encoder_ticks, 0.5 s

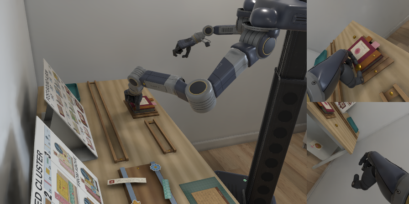R joints 105 75 -101 110 82 -33 -36, 437 -396 141, 33 -17 -93, 83 53 20, 20, tips 16 23 106, 17 72 107, 6 44 74, -10 40 66, -21 39 59. L joints 44 59 -84 70 86 -57 -48, 554 147 31, 1 0 -100, -43 90 0, 12, tips 18 -27 107, 18 -65 108, 6 -45 63, -10 -42 56, -22 -41 51. Torso joints 591. Base. Camera 235 1258 639, 19 -88 -44, -97 -23 4
3246,2905,894,3296,2976,1668,1642,20,16,23,106,17,72,107,6,44,74,-10,40,66,-21,39,59,2545,2722,1095,2841,3022,1399,1500,12,18,-27,107,18,-65,108,6,-45,63,-10,-42,56,-22,-41,51,591,0,0,2048

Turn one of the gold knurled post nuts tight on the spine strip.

3246,2905,894,3296,2977,1668,1641,19,16,23,106,16,72,107,6,44,74,-10,40,66,-21,39,60,2591,2607,1078,3054,2432,1385,2345,15,18,-26,106,17,-68,108,6,-44,72,-10,-40,64,-21,-40,57,590,0,0,2048
